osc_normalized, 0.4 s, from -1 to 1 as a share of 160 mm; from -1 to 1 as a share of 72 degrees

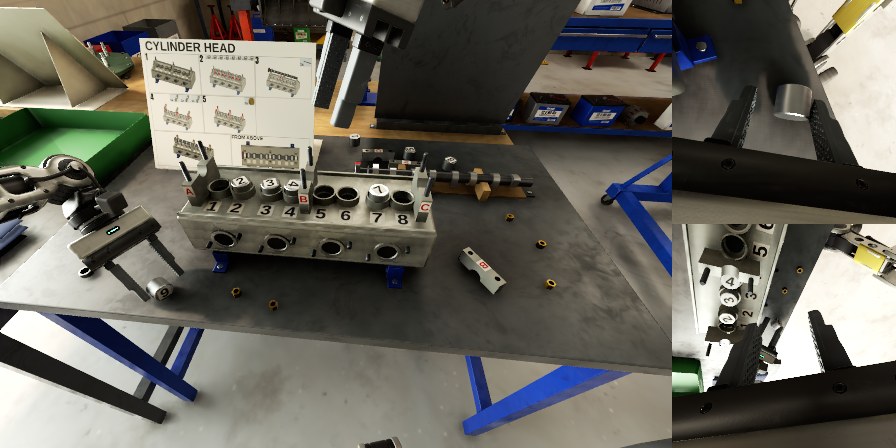R 426 -58 301, -9 33 -94, -96 -26 0, 45. L 424 243 21, -49 -48 -73, -71 71 0, 50. Base. Head -9 46. Camera 119 -13 433, 68 -11 -72, -16 -99 0

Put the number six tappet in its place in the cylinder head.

[0.000, 0.000, 0.000, 0.000, 0.000, 0.000, 0.18, -0.053, -0.049, 0.007, 0.376, -0.371, -0.003, 0.08, 0.000, 0.000, 0.000, 0.000, 0.000]
